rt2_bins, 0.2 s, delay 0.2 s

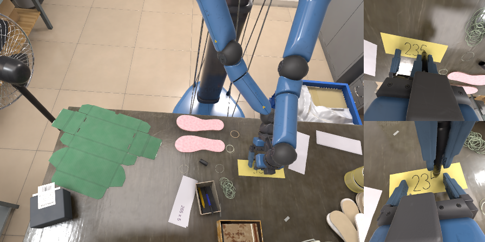R 584 132 19, 75 -3 -66, -4 -100 0, 94. L 608 99 73, -11 2 -99, -4 -100 -1, 16. Base. Camera 882 -271 973, -47 4 -88, -1 100 5

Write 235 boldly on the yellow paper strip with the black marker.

0 128 128 128 128 128 128 0 123 127 128 128 128 128 255 128 128 128
